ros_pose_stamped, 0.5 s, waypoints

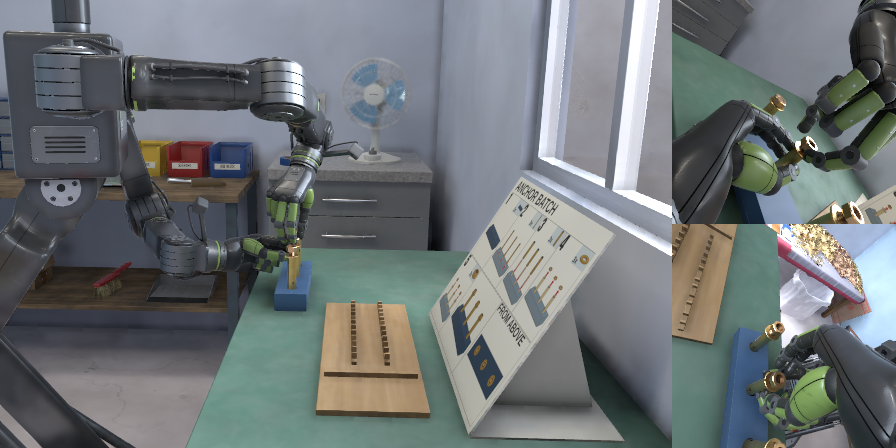R 420 -55 120, -3 0 -100, -62 -79 2, 30, tips 15 24 124, 24 69 125, 6 69 126, -10 41 65, -21 40 59. L 413 -54 80, 89 -44 -14, -44 -90 0, 12, tips 15 -32 124, 23 -59 125, 6 -59 125, -10 -43 56, -22 -42 51. Base. Camera 186 -1312 441, 24 94 -23, 97 -24 2
right_pose: {position: {x: 0.4196, y: -0.0551, z: 0.1196}, orientation: {x: 0.945, y: -0.328, z: -0.014, w: 0.004}}
right_gripper: {position: 0.0305}
right_thumb: {thumb_x: 0.0147, thumb_y: 0.0238, thumb_z: 0.1243}
right_index: {index_x: 0.0237, index_y: 0.0692, index_z: 0.1254}
right_middle: {middle_x: 0.0057, middle_y: 0.0693, middle_z: 0.1255}
right_ring: {ring_x: -0.0099, ring_y: 0.0408, ring_z: 0.0654}
right_little: {little_x: -0.0212, little_y: 0.0396, little_z: 0.0591}
left_pose: {position: {x: 0.4126, y: -0.0535, z: 0.0796}, orientation: {x: 0.735, y: -0.171, z: 0.640, w: 0.147}}
left_gripper: {position: 0.0116}
left_thumb: {thumb_x: 0.0150, thumb_y: -0.0325, thumb_z: 0.1244}
left_index: {index_x: 0.0235, index_y: -0.0593, index_z: 0.1246}
left_middle: {middle_x: 0.0059, middle_y: -0.0589, middle_z: 0.1250}
left_ring: {ring_x: -0.0101, ring_y: -0.0432, ring_z: 0.0559}
left_little: {little_x: -0.0221, little_y: -0.0422, little_z: 0.0510}
base: {forward: 0.0000, left: 0.0000, turn_left: 0.000}

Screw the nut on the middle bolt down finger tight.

right_pose: {position: {x: 0.4187, y: -0.0551, z: 0.1198}, orientation: {x: 0.981, y: 0.196, z: -0.012, w: 0.001}}
right_gripper: {position: 0.0307}
right_thumb: {thumb_x: 0.0147, thumb_y: 0.0236, thumb_z: 0.1243}
right_index: {index_x: 0.0245, index_y: 0.0699, index_z: 0.1252}
right_middle: {middle_x: 0.0058, middle_y: 0.0693, middle_z: 0.1256}
right_ring: {ring_x: -0.0100, ring_y: 0.0400, ring_z: 0.0656}
right_little: {little_x: -0.0215, little_y: 0.0386, little_z: 0.0597}
left_pose: {position: {x: 0.4125, y: -0.0535, z: 0.0775}, orientation: {x: 0.736, y: -0.172, z: 0.638, w: 0.146}}
left_gripper: {position: 0.0002}
left_thumb: {thumb_x: 0.0146, thumb_y: -0.0505, thumb_z: 0.1184}
left_index: {index_x: 0.0219, index_y: -0.0503, index_z: 0.1212}
left_middle: {middle_x: 0.0054, middle_y: -0.0483, middle_z: 0.1201}
left_ring: {ring_x: -0.0103, ring_y: -0.0434, ring_z: 0.0557}
left_little: {little_x: -0.0212, little_y: -0.0408, little_z: 0.0515}
base: {forward: 0.0005, left: 0.0003, turn_left: 0.000}
